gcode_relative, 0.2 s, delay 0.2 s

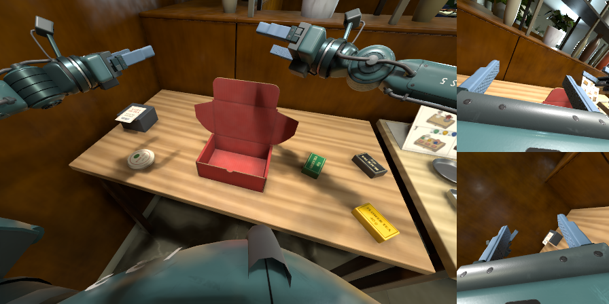R 580 -7 396, 56 83 6, 69 -42 -59, 82. L 540 315 367, 87 -48 6, -49 -85 22, 110. Base. Head 9 46. Camera 109 13 502, 69 11 -71, 16 -99 0

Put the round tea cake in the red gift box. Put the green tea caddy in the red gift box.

T1 G91 G1 X10.4 Y-9.2 Z-3.1 A4.1 B5.5 C-3.1 S82.0
T2 G91 G1 X9.9 Y10.5 Z-5.8 A-6.3 B4.0 C2.6 S110.0
